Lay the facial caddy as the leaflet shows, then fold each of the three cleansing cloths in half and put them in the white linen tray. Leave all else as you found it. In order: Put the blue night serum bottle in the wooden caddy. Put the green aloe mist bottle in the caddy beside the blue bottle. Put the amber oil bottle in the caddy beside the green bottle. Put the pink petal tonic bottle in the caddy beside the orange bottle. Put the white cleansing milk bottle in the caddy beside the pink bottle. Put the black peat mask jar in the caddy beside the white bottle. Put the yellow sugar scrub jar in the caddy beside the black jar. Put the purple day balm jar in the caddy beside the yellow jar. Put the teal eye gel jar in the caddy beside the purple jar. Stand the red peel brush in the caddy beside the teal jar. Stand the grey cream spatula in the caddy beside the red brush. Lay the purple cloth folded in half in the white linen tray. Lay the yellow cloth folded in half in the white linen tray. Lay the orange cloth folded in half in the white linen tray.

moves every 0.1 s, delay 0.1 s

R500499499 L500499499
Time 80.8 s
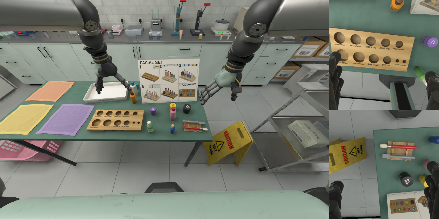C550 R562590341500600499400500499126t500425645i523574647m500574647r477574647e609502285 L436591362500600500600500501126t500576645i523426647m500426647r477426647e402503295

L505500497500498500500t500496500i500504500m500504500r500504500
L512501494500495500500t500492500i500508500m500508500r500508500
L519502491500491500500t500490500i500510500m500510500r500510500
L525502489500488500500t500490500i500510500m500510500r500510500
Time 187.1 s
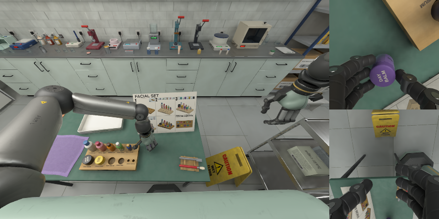C550 R614598321500600500502500400036t500472645i523526646m500526646r477526646e629505249 L474670320501600500428501569036t500526645i523478647m500472647r477478646e408564314

L496471493t500499500
L491474484
L485482473t500499499m500504499
L482490467i500499500
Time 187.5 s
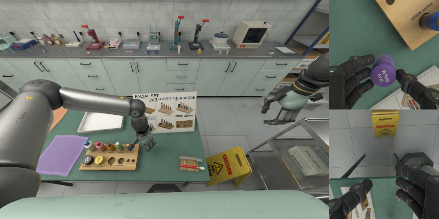C550 R614598320500600500502500400036t500472645i523526646m500526646r477526646e629505249 L471660316501600500428500569036t500526646i523476646m500472647r477477646e405559313

L480497466e484499491
L478500467t500498499m500505499e482499490
L475500471t500495499i500502500m500507499r500502500
L469500478t500493498i500503499m500507498
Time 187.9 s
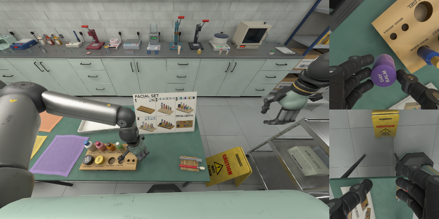C550 R614597321500600500502500400036t500472645i523526646m500526646r477526646e629505250 L463659302501600500428501569036t500527645i523476647m500473647r477477646e396557309

L464500485t500492498i500503499m500507498r500503499
L461500492t500493499m500506499
L460500495t500495499m500506499r500501500
L460500497t500497499i500499500m500506499r500499500
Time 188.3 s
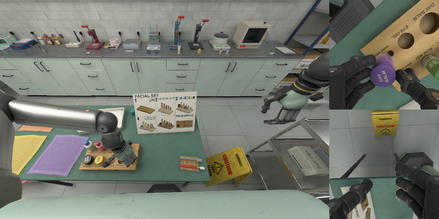C550 R614597321500600500502500400036t500472645i523526646m500526646r477526646e630505250 L445659297501600500428501569035t500525645i523479646m500472647r477479646e377557294

L461501497t500498500m500506499e468494463
L461501498t500499500i500498501m500505499r500498501e470495461
L462500499e474496461
L466502500e481497467
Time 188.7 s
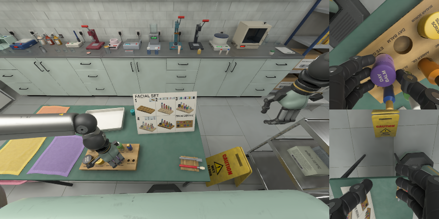C550 R614597321500600500502500400036t500472645i523526646m500526646r477526646e630505250 L430660296501600500428501569036t500526645i523477646m500473647r477478646e367556281

L472505501t500499499m500504499r500499500
L483509500
L491512500
L497508500t500497500m500505499
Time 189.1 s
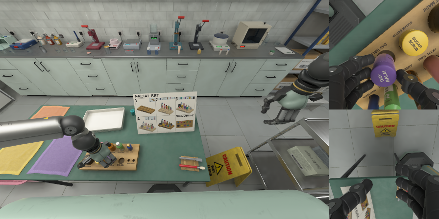C550 R614597321500600500502500400036t500472645i523526646m500526646r477526646e630505250 L420663297501600500428501569036t500527645i523476647m500473647r477477647e360556270

Lt500494499i500502500m500507499r500502500
Lt500493498i500502499m500507498r500503499
Lr500502499
Lt500496499m500505499
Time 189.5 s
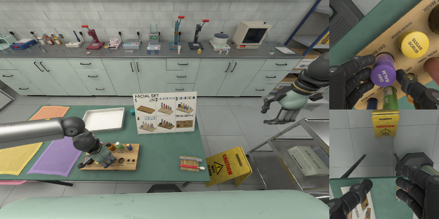C550 R614597321500600500502500400036t500472645i523526646m500526646r477526646e630505250 L419664297501600500428500569035t500526645i523478646m500473647r477479646e360556269

Lt500497500i500499500r500499500
L500501500500500499500t500498500
L499503501500500497500
L498504500m500505499
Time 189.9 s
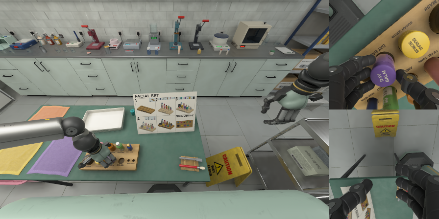C550 R614597321500600500502500400036t500472645i523526646m500526646r477526646e630505250 L420665298502600500428501569036t500526645i523478646m500473647r477478646e360556269

L499503499500500499500
L500503499t500498500i500499501r500499501
L500503499
L500503499m500504499
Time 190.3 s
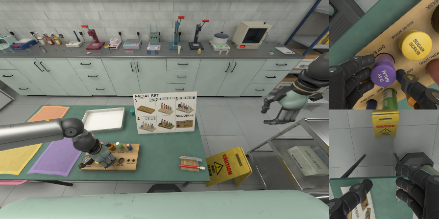C550 R614597321500600500502500400036t500472645i523526646m500526646r477526646e630505250 L419667298503600500428503569036t500527646i523477646m500473647r477477647e360557268

L500503499t500498499
L500502499
L500501499
hold
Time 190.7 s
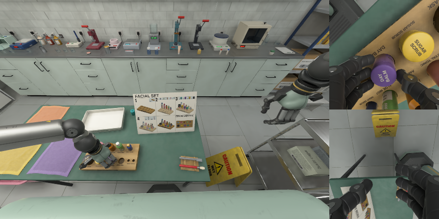C550 R614597321500600500502500400036t500472645i523526646m500526646r477526646e630505250 L419668298503600500428503569036t500527645i523477647m500473647r477477647e360558268

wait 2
L499502499t500497499
L499504499m500504499
L500505499
L500505499m500505499
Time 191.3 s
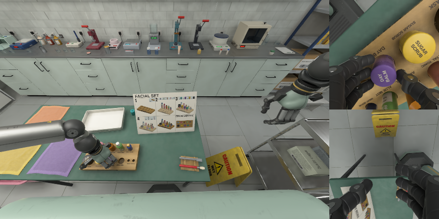C550 R614597321500600500502500400036t500472645i523526646m500526646r477526646e630505250 L419669298504600500428503569036t500527645i523477647m500473647r477477647e360558269

L500506499
L500505499m500504500
L500503499t500499500m500501500
Lt500501500m500499500
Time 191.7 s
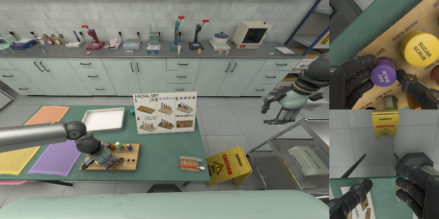C550 R614597321500600500502500400036t500472645i523526646m500526646r477526646e630505250 L419671298503600500428503569036t500527645i523477647m500473647r477477647e361559269

Li500499500r500499500
Lt500501500i500498500m500499500r500498500
Lt500502500m500499500
Lt500504500i500496500m500497500r500496500
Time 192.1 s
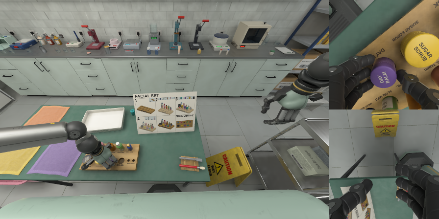C550 R614597321500600500502500400036t500472645i523526646m500526646r477526646e630505250 L419672298503600500428503569039t500528645i523476647m500472647r477476647e361559269

Lt500507500i500492500m500494500r500492500
Lt500508500i500490500m500493500r500490500
Lt500506500i500493500
Lm500498500
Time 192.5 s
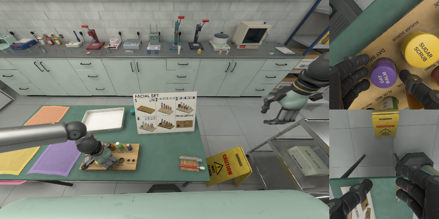C550 R614597321500600500502500400036t500472645i523526646m500526646r477526646e630505250 L419672298503600500428503569052t500535645i523466647m500465647r477467647e361560269

hold
hold
Lm500500499
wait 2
L500491499
L500482499
L500475499
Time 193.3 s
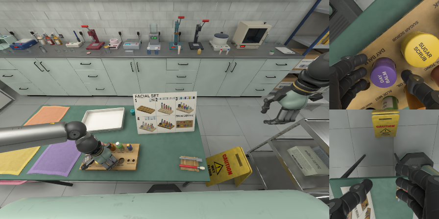C550 R614597321500600500502500400036t500472645i523526646m500526646r477526646e630505250 L419671298503600500428503569054t500536645i523466647m500465646r477465647e360559269

L499470499t500502500i500498500m500499500r500498500
L500464500m500498500
L501462504i500498500e498484498
L503466516
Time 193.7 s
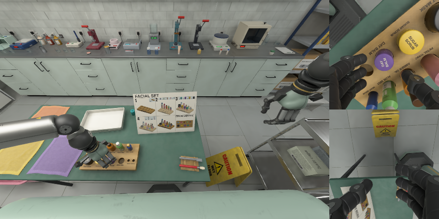C550 R614597321500600500502500400036t500472645i523526646m500526646r477526646e630505250 L419658298504600500428503569055t500537645i523464647m500464646r477464647e358555265

L504475528499501500500
L506486536500504500500
L506494541501507500500
L506498542501510500500e516494530
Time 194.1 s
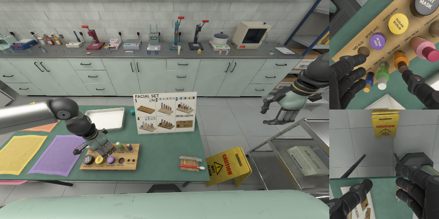C550 R614598321500600500502500400036t500472645i523526646m500526646r477526646e630505250 L421647309504600500430503571057t500538645i523464647m500463646r477464647e361550271

L506499541502512500500e518494529
L505500542502513500500e517496527
L504501541502514500500e518496526
L503503541503515500500
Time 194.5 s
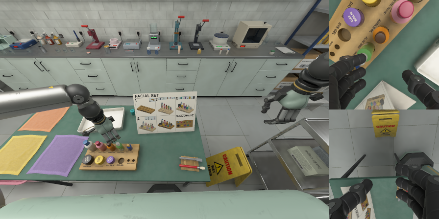C550 R614597321500600500502500400036t500472645i523526646m500526646r477526646e629505250 L424646328504600501443502582057t500538645i523464647m500463646r477464647e368547283

L504503542503515500500
L504503542503516500500
L504502541503516500500
L503502541503515500500
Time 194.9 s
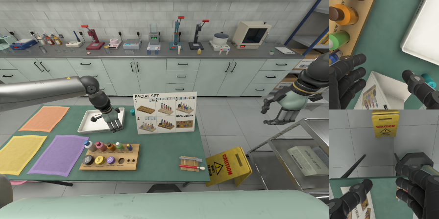C550 R614598321500600500502500400036t500472645i523526646m500526646r477526646e630505250 L426648346505600503464499593057t500538645i523464647m500463646r477464647e377547293

L503502542502514500500
L503503541502513500500e530499524
L504503542502513500500
L504503541502511500500
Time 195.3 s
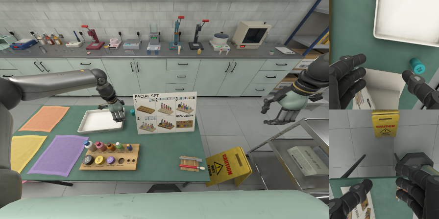C550 R614598320500600500502500400036t500472645i523526646m500526646r477526646e630505249 L428650365506600504485497599057t500538645i523464647m500463646r477464647e388547303

L504506540502509500500
L505512535502505500500
L507518530
L507521521
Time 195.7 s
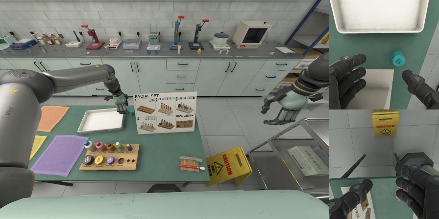C550 R614598320500600500502500400036t500472645i523526646m500526646r477526646e629505249 L430653383507600505498495600057t500538645i523464647m500463646r477464647e404551313

L507521514
L505517508
L504512504
L501506502
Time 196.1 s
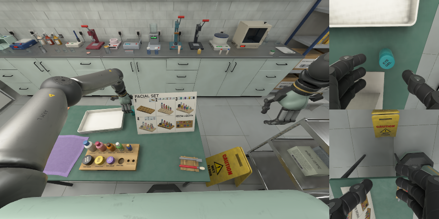C550 R614598320500600500502500400036t500472645i523526646m500526646r477526646e629505249 L433662390507600505498495600057t500538645i523464647m500463646r477464647e417559317

L499502499
hold
hold
hold
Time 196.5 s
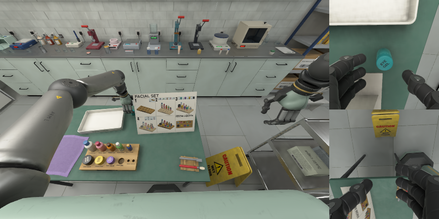C550 R614598320500600500502500400036t500472645i523526646m500526646r477526646e629505249 L434664391506600506498494600057t500538645i523464647m500463646r477464647e420561317

hold
hold
L499499497
hold
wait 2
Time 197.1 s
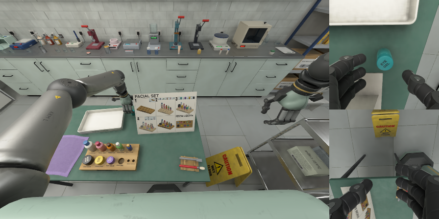C550 R614598320500600500502500400036t500472645i523526646m500526646r477526646e629505249 L434664391506600506498494600057t500538645i523464647m500463646r477464647e419561317

L499503499
L500508500
L500512500
L500514500
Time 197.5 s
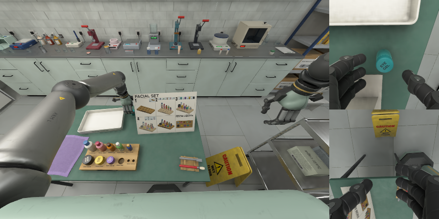C550 R614598320500600500502500400036t500472645i523526646m500526646r477526646e629505249 L434667391506600506498494600057t500538645i523464647m500463646r477464647e422564317

L500514499
L500512498
L499509498
L499507498
